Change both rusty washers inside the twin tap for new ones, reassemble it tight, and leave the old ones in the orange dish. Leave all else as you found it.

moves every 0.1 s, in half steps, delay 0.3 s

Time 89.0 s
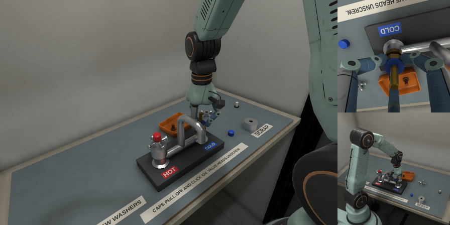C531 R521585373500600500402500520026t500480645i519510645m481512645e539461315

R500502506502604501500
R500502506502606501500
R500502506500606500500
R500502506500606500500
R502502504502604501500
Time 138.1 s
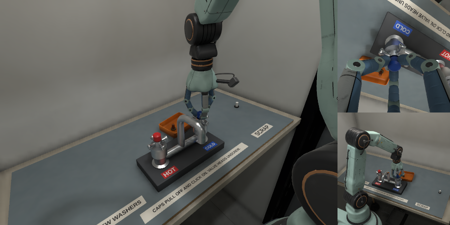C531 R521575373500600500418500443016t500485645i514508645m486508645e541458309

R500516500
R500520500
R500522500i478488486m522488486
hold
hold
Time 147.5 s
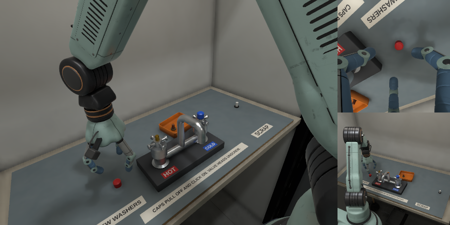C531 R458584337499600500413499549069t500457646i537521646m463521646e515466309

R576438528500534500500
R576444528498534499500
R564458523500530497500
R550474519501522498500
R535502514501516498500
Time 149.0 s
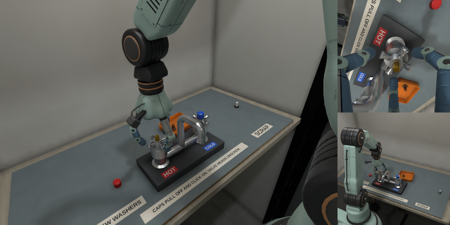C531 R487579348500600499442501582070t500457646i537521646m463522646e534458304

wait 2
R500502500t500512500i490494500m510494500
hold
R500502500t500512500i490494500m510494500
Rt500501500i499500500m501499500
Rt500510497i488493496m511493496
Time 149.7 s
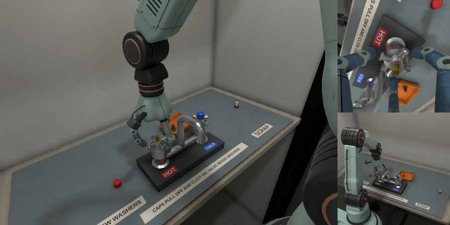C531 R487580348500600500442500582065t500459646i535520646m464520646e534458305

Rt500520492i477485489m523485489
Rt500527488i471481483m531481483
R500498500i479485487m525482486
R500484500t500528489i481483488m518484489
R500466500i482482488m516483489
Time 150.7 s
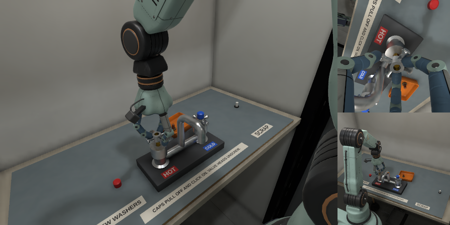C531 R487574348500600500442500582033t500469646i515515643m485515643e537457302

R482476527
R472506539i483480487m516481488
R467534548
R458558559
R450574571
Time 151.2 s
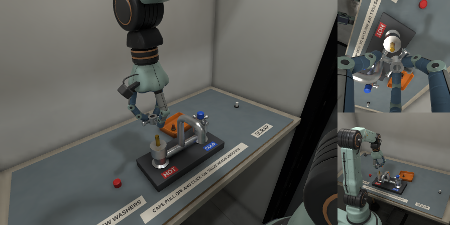C531 R485561351500600500442500582033t500469646i515515643m485515643e540456299

R450588571
R456596565m515480487
R461598558
R466594550
R477586533
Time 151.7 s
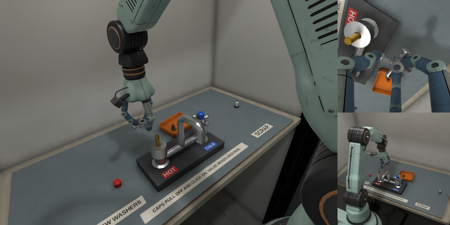C531 R473578367500600499442501582033t500468646i515515643m485515643e523466316

R489576517
R496550507i484479487m515480488
R499526502
R501510498
R501504498
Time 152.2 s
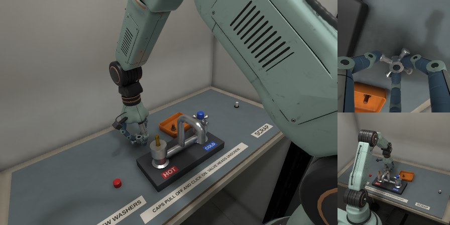C531 R466602378500600499442501582033t500468646i514515643m485514643e510481332

hold
hold
Rt500528488i486479487m514480488
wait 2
R500500500t500515495i491491495m508491495
R500498500t500501500i500500501m501500500
R500498500t500498500i502501500m498501500
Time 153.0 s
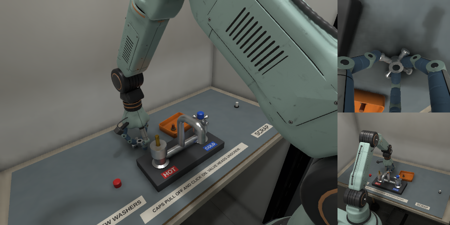C531 R465606379500600500442500582033t500468646i514514643m485514643e509483333

R500494500t500496500i504502500m497502500
R500484500t500490499i514506501m487506501
R501468498t500487499i520507502m481507502
R505450494501498498500t500493500i517505502m484505502
R509434487500494500500t500500501i510502502m490503502
R519424472500486500500
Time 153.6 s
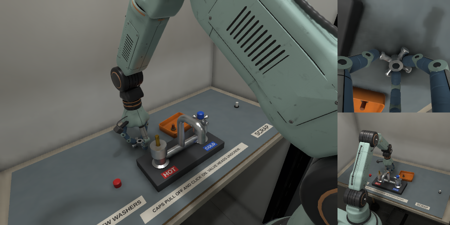C531 R465604379500600500442500582044t500462646i520517644m480517644e509482332

R529418457500478500500t500502500i502500501m498500501
R537414445498472499500
R543408437498468499500i501500500m499500500
R546412434500466500500
R547418432498466499500
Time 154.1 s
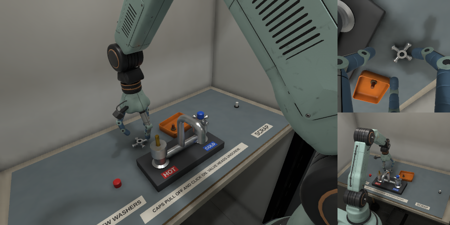C531 R469586373500600500434499576070t500457647i537522647m464522646e518471322

R541438440498470499500
R533458452498476499500
R527486462498480499500
R520512470498484499500
R511538483498490499500
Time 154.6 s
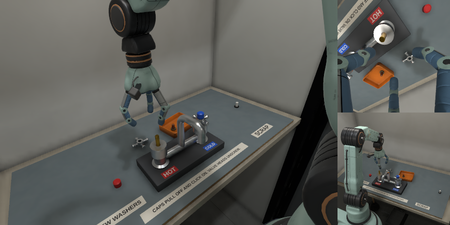C531 R481564355499600501415499552070t500457646i537522647m463522646e536457303

R504556495
R500566500
R500566500
R500564500
R500560500
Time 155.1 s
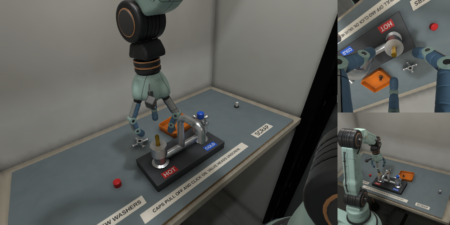C531 R486569349500600500409500541070t500457646i537522647m463522646e538456300

R500546500
R500526500
R500512500
hold
hold
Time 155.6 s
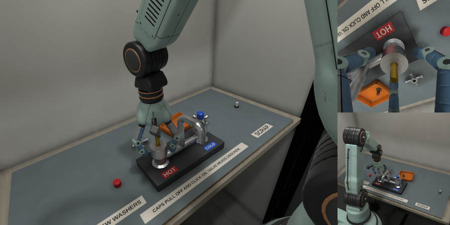C531 R486585349500600500409500542070t500457646i537522647m463522646e530460308

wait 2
R500502500t500512500i490494500m510494500
hold
R500502500t500512500i489494500m510494500
Rt500511500i489494500m510494500
Rt500503499i496497499m504497499
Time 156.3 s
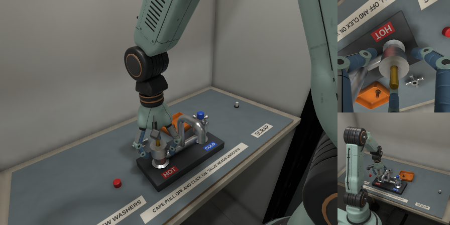C531 R486587349500600500409500542060t500463647i533519647m467519647e530461309

Rt500510496i487492494m512492495
Rt500518491i477486487m522487488
R500498500t500521490i474485485m526486486
R500484500t500521491i475485487
R500468500t500520492m525487487
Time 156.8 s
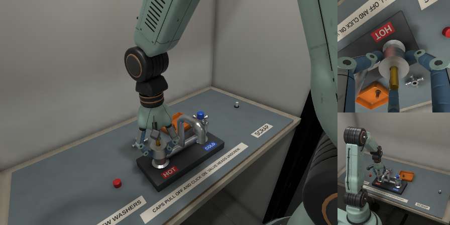C531 R486587349500600500409500542043t500471646i526515646m474514646e529461309

R500454500
R500446500
R500442500
R500444500
R498442499500502500500
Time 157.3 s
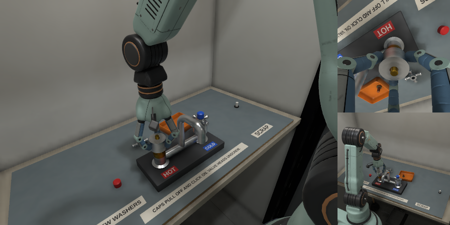C531 R486579349500600500409500542042t500472646i525515646m474514646e533459306

R498446496500506500500
R490466484500524500500
R481492470498544499500
R474514460498560499500
R469534450500572500500
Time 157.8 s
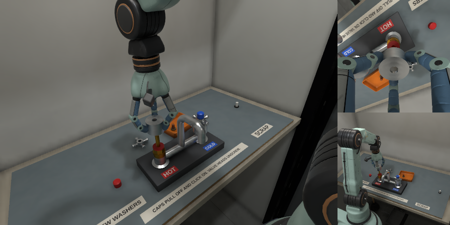C531 R485564348500600500411499546042t500472646i525515646m474514646e540456299

R461552441500588500500
R456566431499604502500
R454580427499608502500
R457588430499602502500
R462588439499592502500
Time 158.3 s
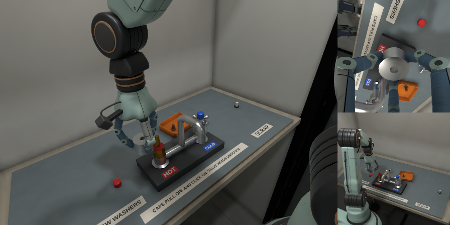C531 R477573335501600500460500592042t500472646i525515646m474514646e537456299

R469582450499576502500
R479576466500552503500
R490570481500528503500
R496548492499510502500
R500528497
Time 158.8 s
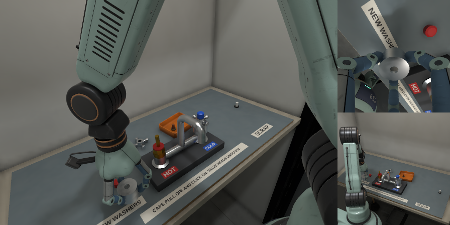C531 R467595318501600500541500591042t500472646i525515646m474514646e519463303

R500510500500500500500
hold
R500502500
hold
hold
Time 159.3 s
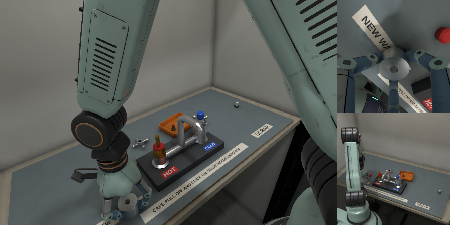C531 R466604317500600500548500588042t500472646i525515646m475514646e510468305

R500500500t500510497i487492495m514494495
R500498500t500501500i499500500m501500500
R500496500t500498500i502501500m498501500
R499494502t500496500i503502500m496501500
R499484502t500491500i507504500m493504500
R502470501t500491500i507504500m493504500
R503458500500502500500t500495500i505502500m495503500
R505448504500508500500t500498500i502501500
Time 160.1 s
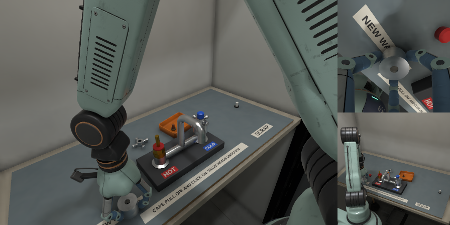C531 R466604317500600500548500588048t500469646i528516646m472516646e510467305

R510438519500528500500
R520432535500550500500
R533428551500572500500
R539426562498588499500
R543424570498598499500
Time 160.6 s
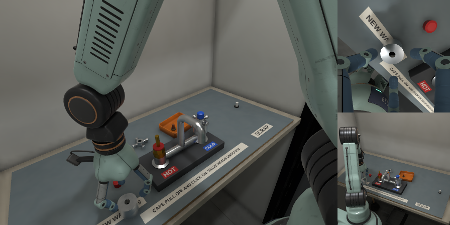C531 R467591319500600500556500583063t500461646i534520647m466520646e520462302

R546426573501604498500
R541438566501598498500
R538452561500588497500
R531468550500572497500
R523484541501558498500
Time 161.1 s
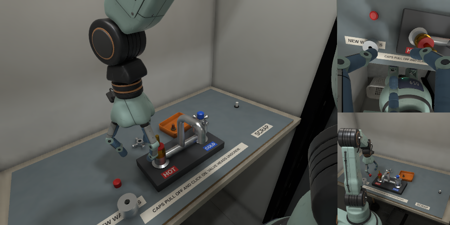C531 R477571335499600500599501515063t500461646i534520647m466520646e537456299

R515514526501538498500
R510542516501522498500
R504558508501510498500
R502564501
R500564500
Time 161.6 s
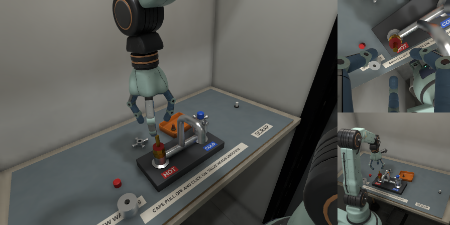C531 R485565348499600500588500453063t500461646i534520647m466520646e540456298

R500560500
R500546500
R501530498
R501514498
R500504500
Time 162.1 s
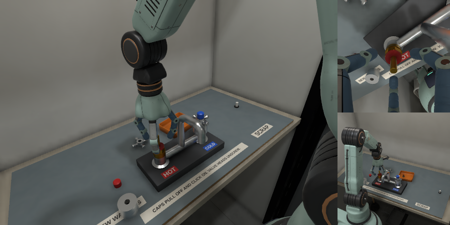C531 R486581349500600500586500449063t500461646i534520647m466520646e532459306

hold
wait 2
R500502500t500511500i490494500m510495500
hold
R500502500t500512500i490494500m510494500
Rt500511500i489494500m510494500
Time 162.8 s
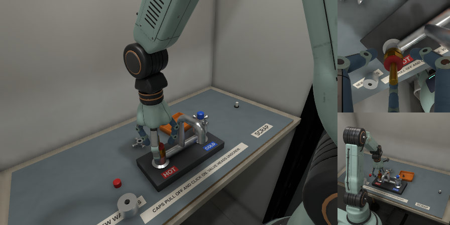C531 R486585349500600500586500449062t500461646i534520647m466519646e530460308

Rt500511500i490494500m510494500
Rt500505500i496497500m505497500
Rt500508496i489493494m510494495
Rt500520488i474485482m525485483
Rt500531480i463478469m536479470
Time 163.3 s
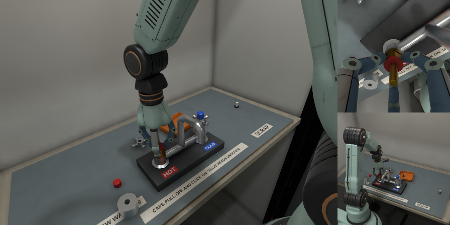C531 R486586349500600500586500449031t500477647i520512648m479512647e530460308

R500498500500498500500
R500498500500490500500i465479471m534480472
R500496500500480500500
R500496500500468500500i466478472
R498496499500456500500
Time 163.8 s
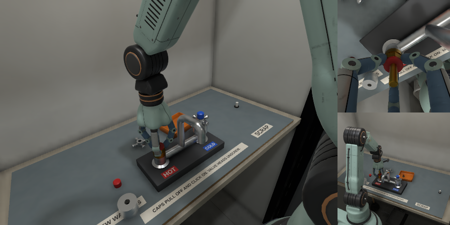C531 R486586349500600500587500451027t500479646i518512646m482511645e530460308

R500496497500440500500i469475472m537482472
R500496497500424500500i471473473
R500496497500410500500t500529482m539484471
R500496497500398500500
R500496497499392502500
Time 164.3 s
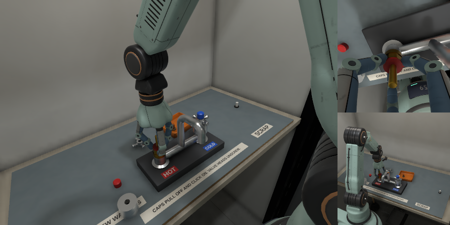C531 R486586349500600500599500489027t500479645i515514645m479508645e530460308

R501496498499390502500i468475472m535481473
R500496500500392500500
R498496499500392500500
R498496499500392500500i466477472m533479474
R500496500500394500500
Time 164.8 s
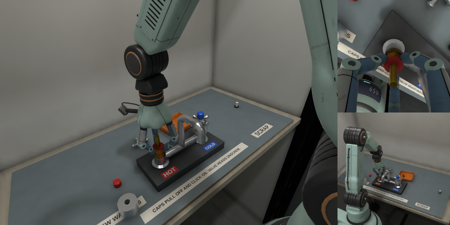C531 R486586349500600500565500576027t500478645i519510646m483512645e530460308

R500496500500392500500
R501496498500392500500
R501496498500392500500
R501496498500392500500
R501496498500392500500
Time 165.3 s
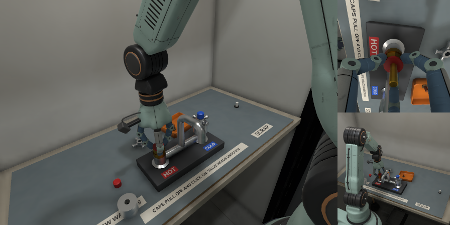C531 R486586349500600500469500595027t500478645i519511646m482511645e530460308

R501496498500392500500
R501496498501392498500
R501496498501390498500
R501496498500392500500m532478474
R501496498500394500500
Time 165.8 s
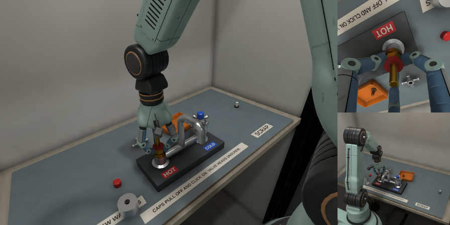C531 R486586349499600500403499524027t500479645i519511646m482512645e530460308

R500496500501390498500
R502496501501392498500
R502496501500392500500
R502496501500392500500
R502496501500392500500
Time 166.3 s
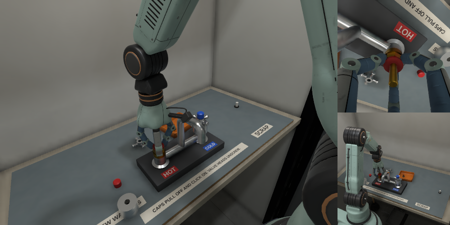C531 R486586349500600500429500430027t500478645i518511645m482511645e530460308

R500496500500390500500
R500496500502390501500i467476472
R500496500502400501500
R500496500500436500500
R499496502500476500500
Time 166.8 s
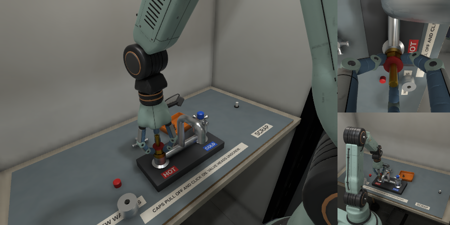C531 R486586349500600500523500403027t500478645i518511645m482511645e530460308

hold
hold
R500496500500504500500t500517492i482486489m518488489
R500496500500506500500t500501500i499500500m501500500
R499496502500506500500t500498500i501501500m498501500
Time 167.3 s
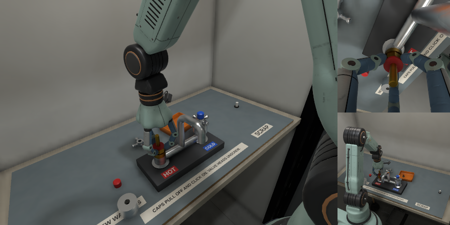C531 R486586349500600500558500418027t500478645i519511645m482511645e530460308

R500498500500514500500t500496500i503502500m497501500
R500500500500548500500t500494500i505503500m494502500
R500500500500584500500t500493500i506503500m493502500
R500500500500602500500t500496500
R500500500500604500500i502501500m497501500
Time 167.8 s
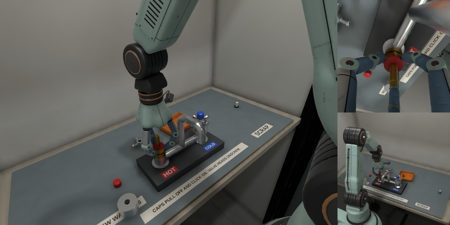C531 R486585349500600500549500413034t500474646i522512646m479513646e530460308

R500502500500606500500m499501501
R500502500500604500500t500500501
R500500500500604500500
R500500500500602500500
R500500500500604500500
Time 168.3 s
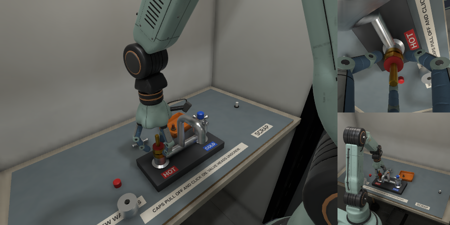C531 R486585349500600500456500410046t500469646i527515646m473515646e530460308

R500502500500604500500
R500502500500604500500
R500500500500604500500
R500500500500604500500
R500500500500604500500
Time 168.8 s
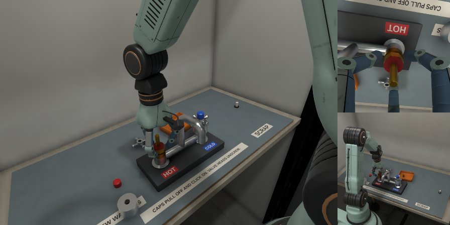C531 R486586349500600500401500486046t500469647i527515646m473516647e530460308

R500500500500604500500
R500500500499604502500
R500500500499602502500
R502500501500604500500
R500500500500604500500
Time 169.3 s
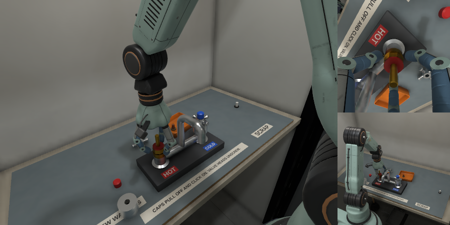C531 R486586349500600500434500575046t500469647i527515646m473516647e530460308

R500500500500604500500
R500500500500602500500
R500500500500602500500
R500500500500580500500
R500500500500554500500
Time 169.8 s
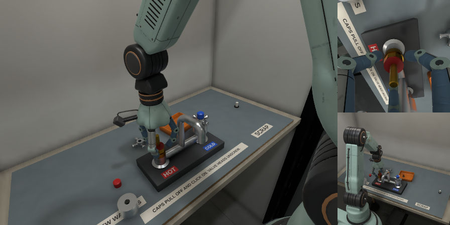C531 R486586349500600500525500597046t500469647i527515646m473516647e530460308

R500500500500528500500
hold
hold
R500500500500496500500t500507500i495498500m505497500
R500500500500494500500t500513500i490495500m510494500
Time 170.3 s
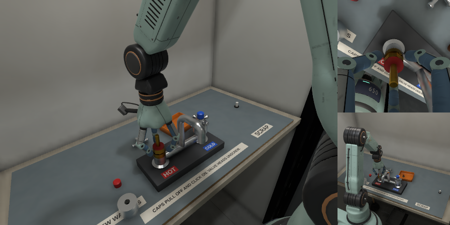C531 R486586349500600500572500569046t500469647i527515646m473516647e530460308

Rt500513500i490494500m511494500
R500498500500494500500t500503500i491495500m509495500
R501500498500472500500t500513493i486492492m514492492
R500502500500446500500t500524486i473484481m527484481
R500500500500422500500t500525486i473483480m527485480
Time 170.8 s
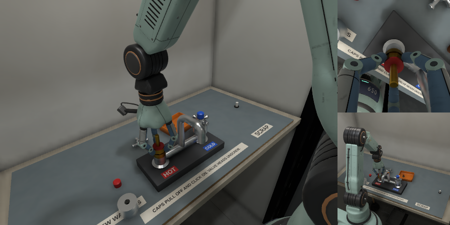C531 R486586349500600500570500572030t500478648i521512648m480512648e530460308

R503498500500406500500t500526485i471482479m530483478
R503498500500398500500t500524486i473483481m529484480
R502498501500396500500t500527484i469482477m532482477
R502496501500398500500t500530482i466480473m534480473
R502496501500396500500t500531481i465479471m536479471
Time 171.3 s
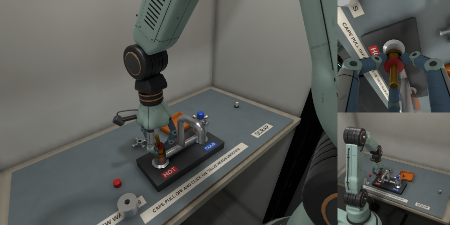C531 R486586349500600500512500599027t500479646i519511646m481511646e530460308

R502496501500398500500
R502496501500398500500
R500496500502396501500
R499496502502398501500
R499496502500396500500
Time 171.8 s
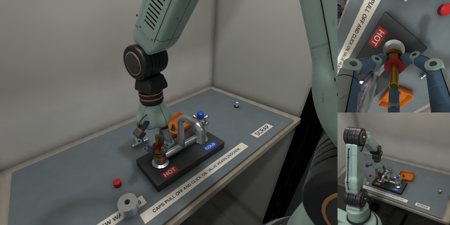C531 R486586348500600500424501566027t500479646i519511646m481511646e530460308

R499496502500398500500
R499496502500396500500
R499496502500396500500
R499496502500396500500
R498496499502398501500
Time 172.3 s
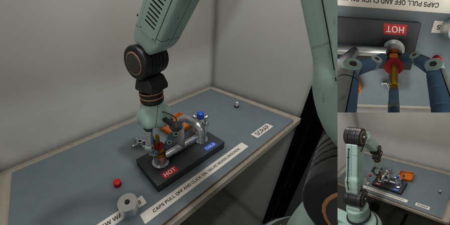C531 R486586349500600500403500475027t500479646i519511646m481511646e530460308

R498496499502398501500
R498496499500396500500
R498496499500396500500
R498496499500396500500
R498496499500396500500
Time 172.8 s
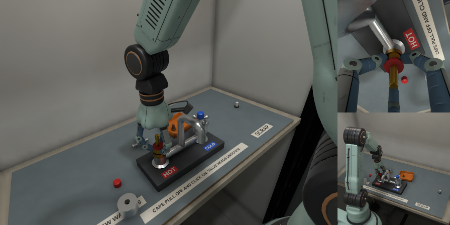C531 R486586349500600500467500406027t500479646i519511646m481511646e530460308

R498496499500404500500
R500496497500440500500
R500496497500480500500i465480471m535478470
hold
hold
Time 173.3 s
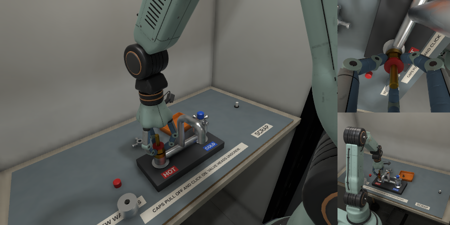C531 R486586349500600500555500416027t500479646i519511646m481511646e530460308

R500496497500504500500t500524487i472484481m529482480
R500496497500506500500t500509496i489494495m511493495
R500498497500508500500t500499500i501501500m499500500
R501498498500516500500t500497500i502502500m497501500
R500498500500548500500t500496500i503503500m496502500
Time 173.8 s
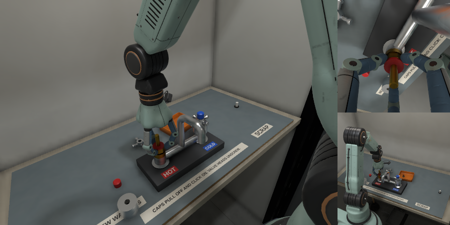C531 R486586349500600500557500418027t500479646i519511646m481511646e530460308

R500500500500584500500t500492500i506504500m493504500
R500500500500602500500i505504500
R500500500500604500500t500496500i503502500m497502500
R500500500500604500500
R500500500499604502500
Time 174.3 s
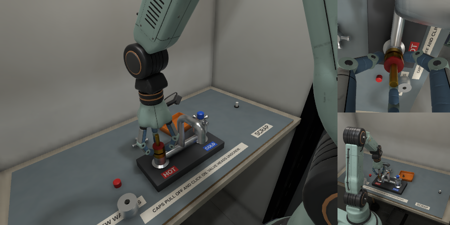C531 R486585349500600501514501401041t500471647i525514646m475514646e530460308

R500500500499604502500
R500500500498604499500
R500502500498604499500
R500502500500602500500
R500500500500604500500
